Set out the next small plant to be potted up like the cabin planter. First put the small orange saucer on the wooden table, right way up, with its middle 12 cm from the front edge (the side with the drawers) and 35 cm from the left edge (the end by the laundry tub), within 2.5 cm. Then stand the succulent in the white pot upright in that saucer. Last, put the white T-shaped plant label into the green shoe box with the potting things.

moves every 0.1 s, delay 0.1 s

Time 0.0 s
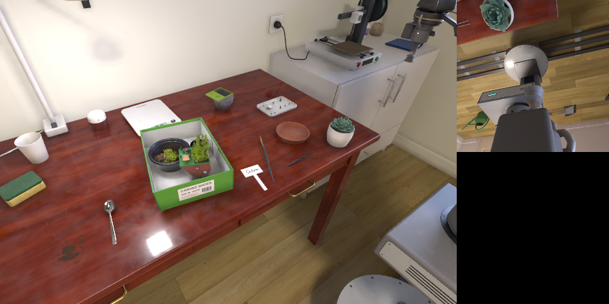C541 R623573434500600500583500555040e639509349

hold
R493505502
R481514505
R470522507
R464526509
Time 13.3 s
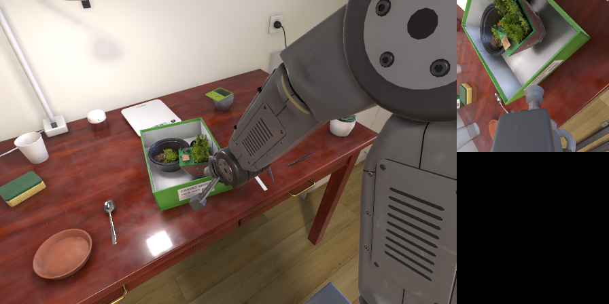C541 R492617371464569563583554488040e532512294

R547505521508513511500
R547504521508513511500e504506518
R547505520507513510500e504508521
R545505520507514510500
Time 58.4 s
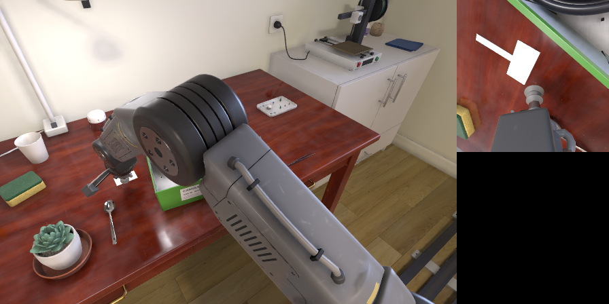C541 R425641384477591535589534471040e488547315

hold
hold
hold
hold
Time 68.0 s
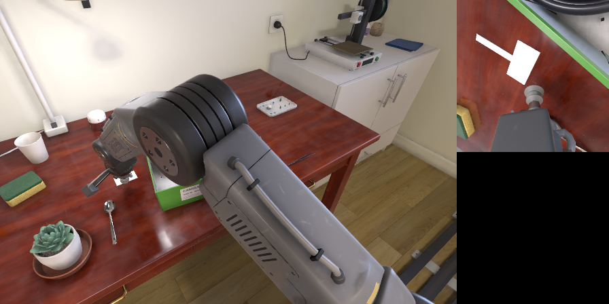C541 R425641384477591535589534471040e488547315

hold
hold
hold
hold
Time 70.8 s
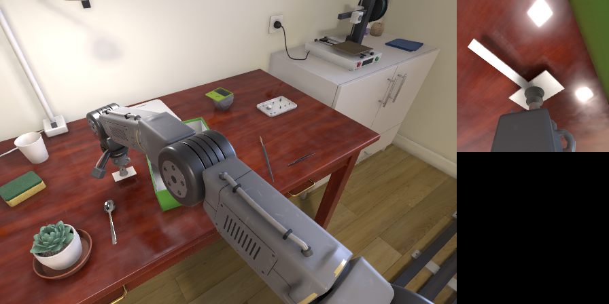C541 R422641392493600507600507506000e487571329

R508462487497500497500
R510462484496500496500
R510466484496500496500
R509473487497500497500
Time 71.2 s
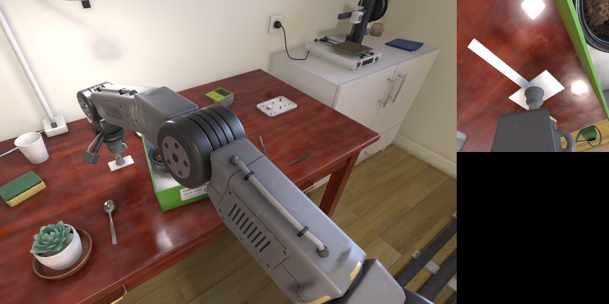C541 R425624386497600502600503506000e490558326

R505485493498500498500
hold
hold
hold
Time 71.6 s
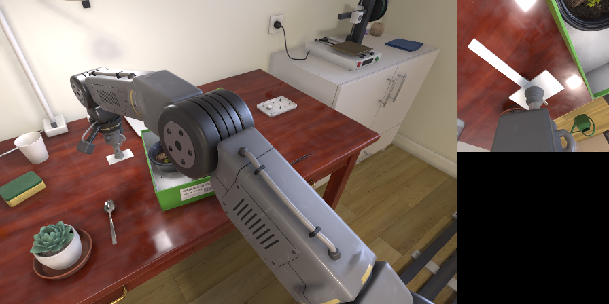C541 R427619384500600500600500506000e491556325

R500500500
hold
hold
hold
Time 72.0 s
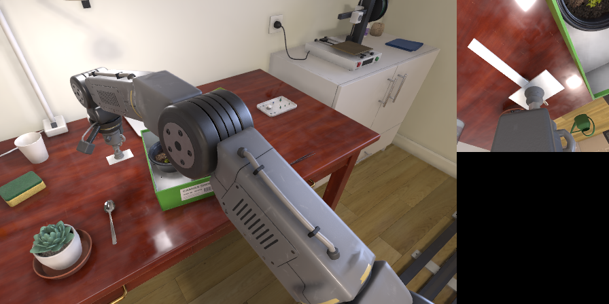C541 R427619384500600500600500506000e491556325

hold
hold
hold
hold
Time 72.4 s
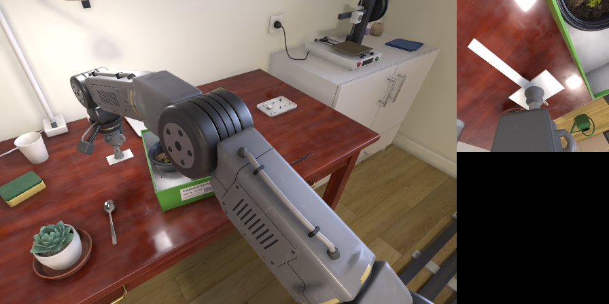C541 R427619384500600500600500506000e491556325

hold
hold
hold
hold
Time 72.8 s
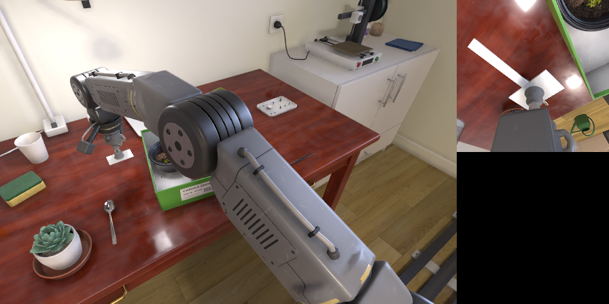C541 R427619384500600500600500506000e491556325

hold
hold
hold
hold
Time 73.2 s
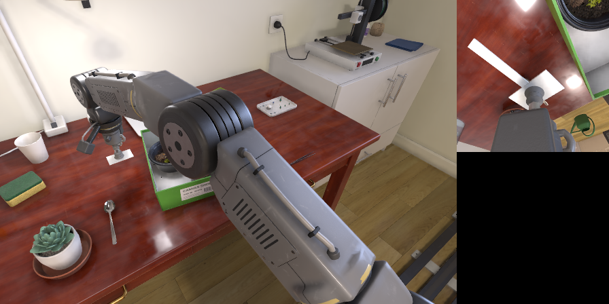C541 R427619384500600500600500506000e491556325

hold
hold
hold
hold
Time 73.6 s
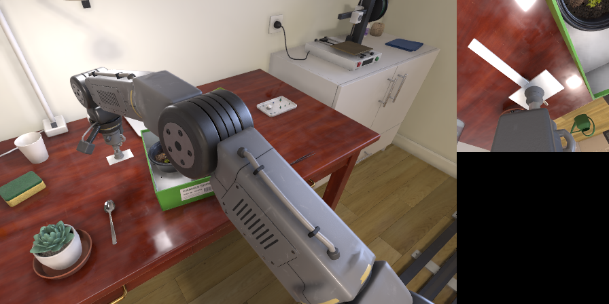C541 R427619384500600500600500506000e491556325

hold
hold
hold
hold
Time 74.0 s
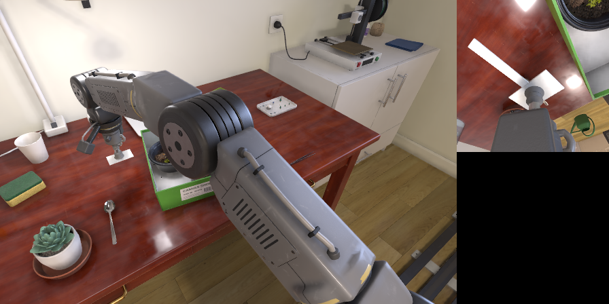C541 R427619384500600500600500506000e491556325

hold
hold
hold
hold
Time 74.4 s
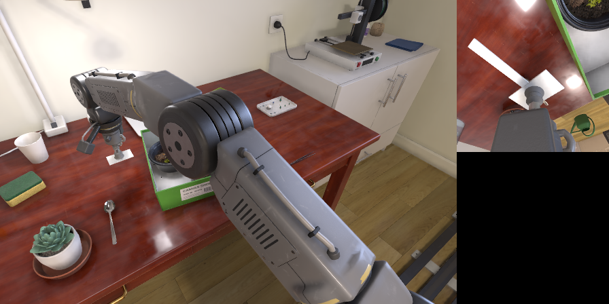C541 R427619384500600500600500506000e491556325

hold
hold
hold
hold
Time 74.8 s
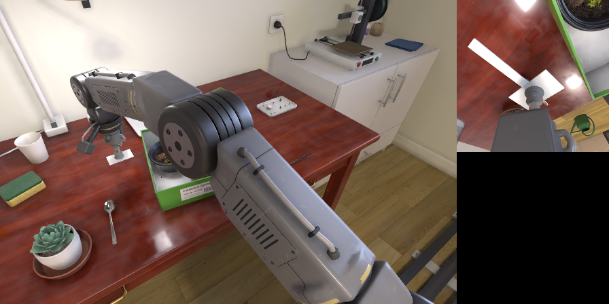C541 R427619384500600500600500506000e491556325

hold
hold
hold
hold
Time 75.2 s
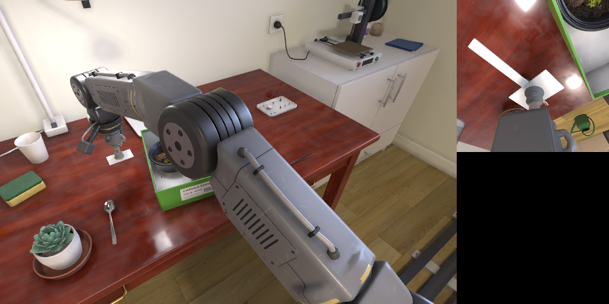C541 R427619384500600500600500506000e491556325

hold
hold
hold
R502500499500508500500
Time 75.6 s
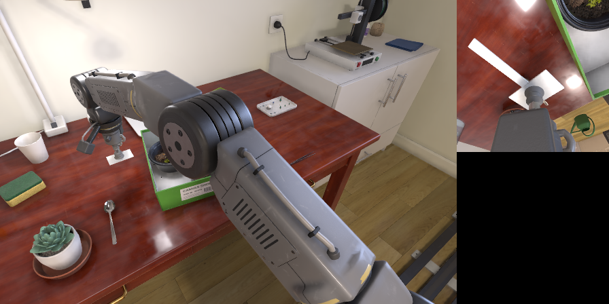C541 R427619384500600500600500506000e491556325

R505500499500516500500
R506499498500519500500
R505499498500519500500
R506500498500520500500
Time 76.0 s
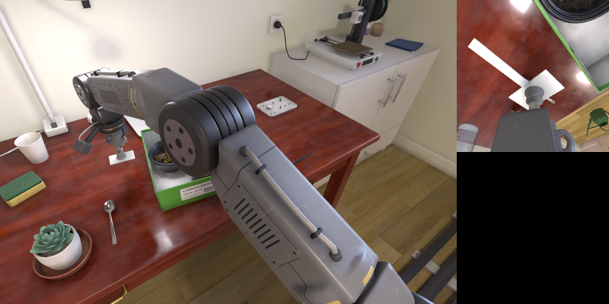C541 R429619383500600500599500483000e492553324

R506500498500520500500
R506499499500519500500
R506500499500519500500
R505500498500519500500
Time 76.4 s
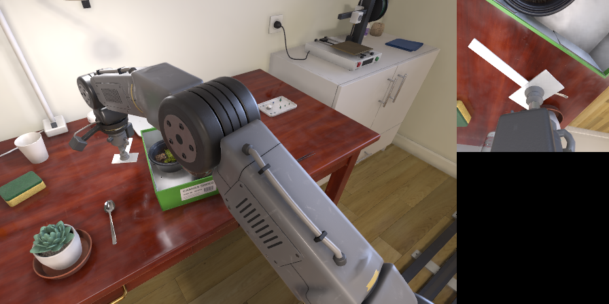C541 R432619382500600500589500455000e493549322

R505499498500519500500
R506500498500519500500
R506500499500519500500
R506499498500519500500
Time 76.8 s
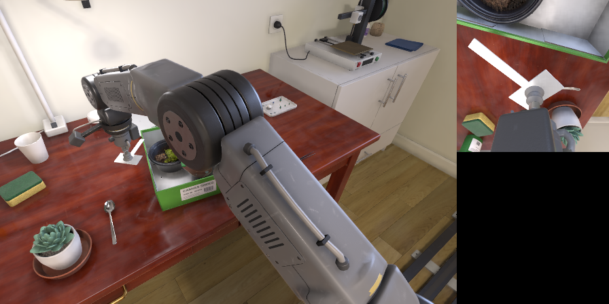C541 R435619382500600500572500431000e493547321

R506500498500519500500
R506500498500519500500
R505500498500519500500
R505499498500519500500
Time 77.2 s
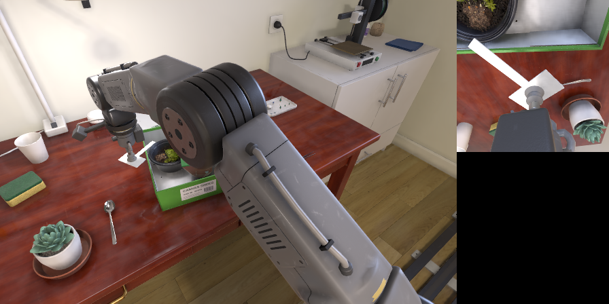C541 R437618381500600500549500413000e494544318

R506500499500519500500
R506500499500519500500
R506499498500519499500
R506499498500519500500
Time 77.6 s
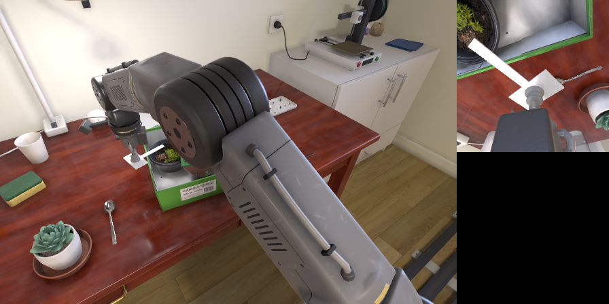C541 R440618380500600500522500402000e494542316

R506500498500519500500
R506500498500519500500
R505500498500519500500
R505500499500519500500
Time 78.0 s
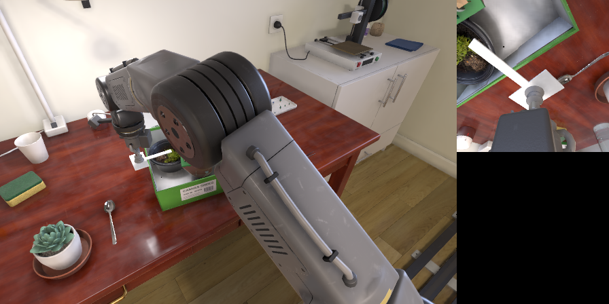C541 R442618379500600500493500400000e494540314

R506500499500519500500e502496498
R507500498500518500500e503495498
R509499498500516500500
R516499496500510500500
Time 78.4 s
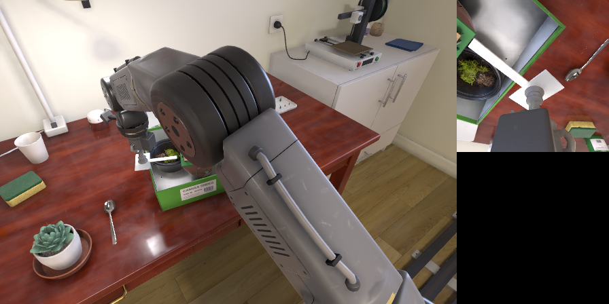C541 R445618379500600500466500406000e495538313

R524500496
R530503502
R530507507
R519514506
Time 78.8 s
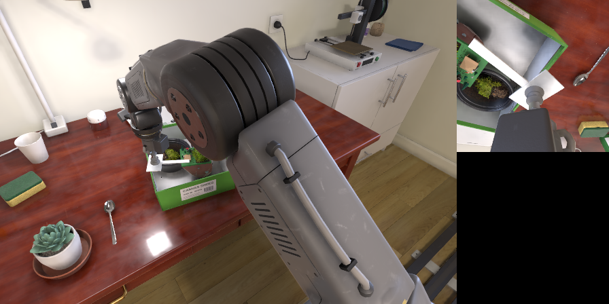C541 R454619378499600500460500408000e499534312

R506521502
R500528501
R500532500
R500533500
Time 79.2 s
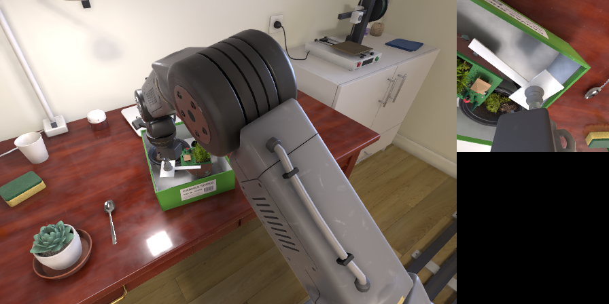C541 R459629380500600500460500408000e498537315

R500532500
R500527500
R500522500
R500516500
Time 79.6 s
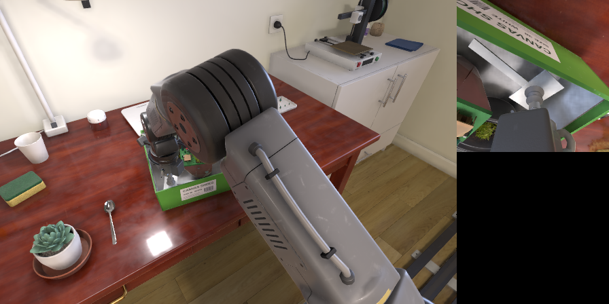C541 R459642380500600500460500408000e495543319

R500512500
R500509500
R500506500
R500503500
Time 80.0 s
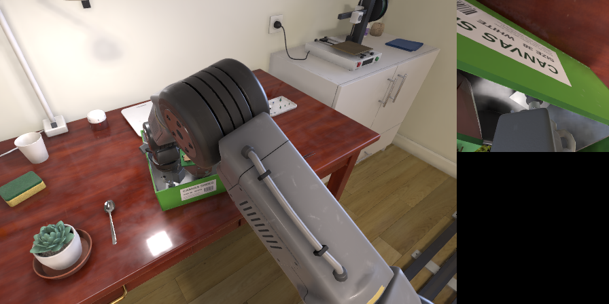C541 R459647380500600500460500408000e494545320

hold
hold
hold
R500500500500500500530
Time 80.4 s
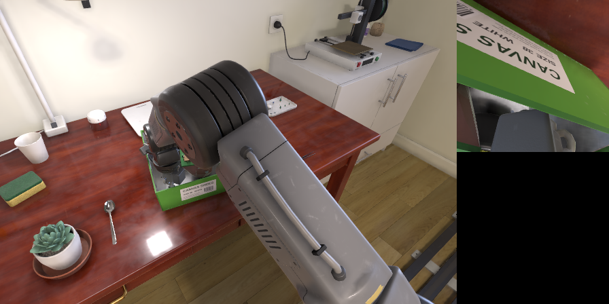C541 R459648380500600500460500408000e494545320

hold
hold
hold
hold
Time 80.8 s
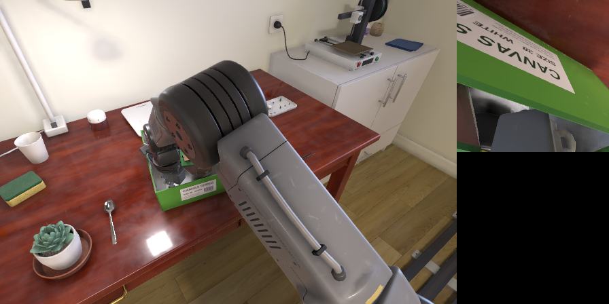C541 R459648380500600500460500408040e494545320

hold
hold
R500498500
R500496500
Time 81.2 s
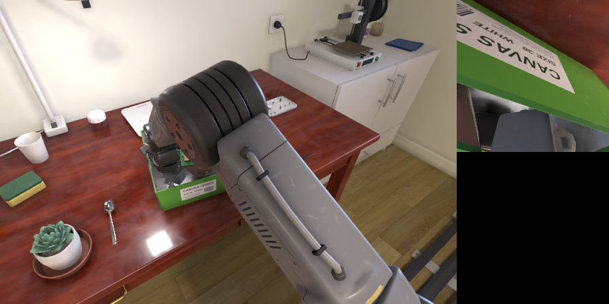C541 R459648380500600500460500408040e494545320

R500489500
R500480500
R500470499
R500462499
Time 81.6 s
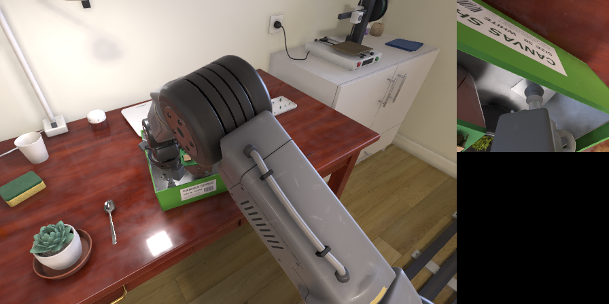C541 R459641380500600500460500408040e496541317

R501457499
R501454498
R502454497
R503456496
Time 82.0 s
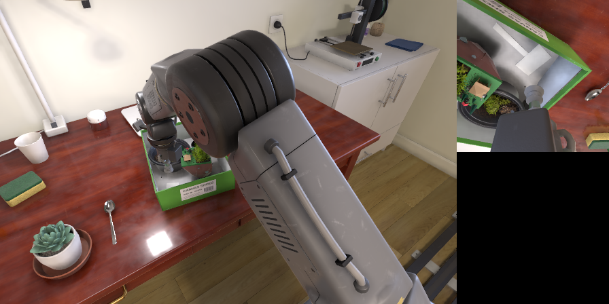C541 R459622379499600500460500408040e500532311

R504461495
R503468494
R502481496
hold
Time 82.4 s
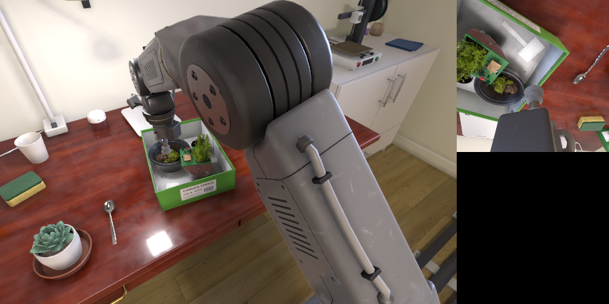C541 R461606377499600500460500408040e504527307

hold
hold
R500500500
hold
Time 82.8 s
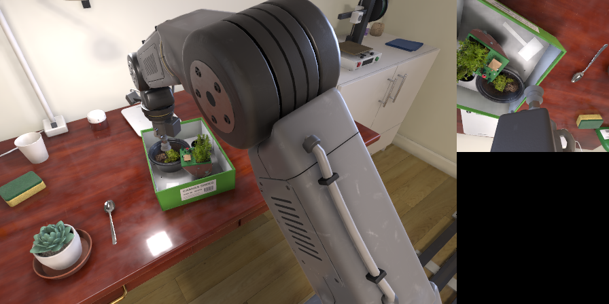C541 R461605377500600500460500408040e504527307

hold
hold
hold
hold
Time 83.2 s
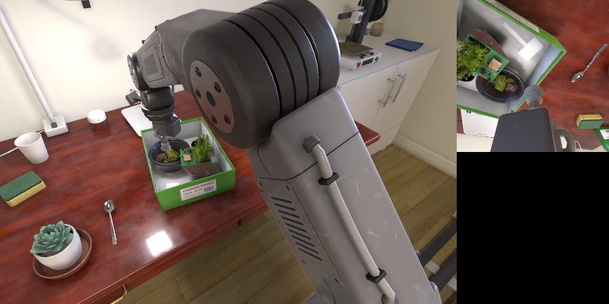C541 R461605377500600500460500408040e504527307

hold
hold
hold
hold
